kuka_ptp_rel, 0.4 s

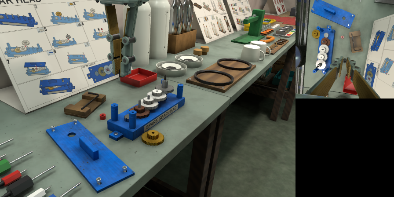R joints -16 64 76 1 42 -76, 926 265 103, -2 0 -100, 100 3 -2, 14. Torso joints 233. Base. Camera 464 774 331, 53 -73 -42, -80 -60 4

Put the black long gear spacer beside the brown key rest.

PTP_REL {A1 1.29, A2 4.09, A3 -4.90, A4 0.04, A5 0.82, A6 -1.33}
GRIP(9.2)
